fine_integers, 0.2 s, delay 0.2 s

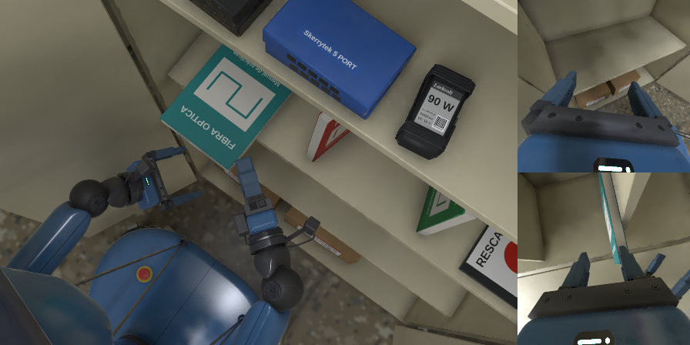R 398 -6 910, 60 80 -7, -6 -4 -100, 54. L 350 124 717, 74 -42 -53, -54 -83 -10, 94. Camera 233 -156 1870, 18 13 -98, 59 -81 0
39826,-589,91043,-15703,5383,-4741,5440,35023,12356,71714,24676,-8048,14053,9400

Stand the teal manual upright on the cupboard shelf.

41316,1876,87303,-15261,4744,-4692,5440,35029,12339,71711,24675,-8048,14055,9400
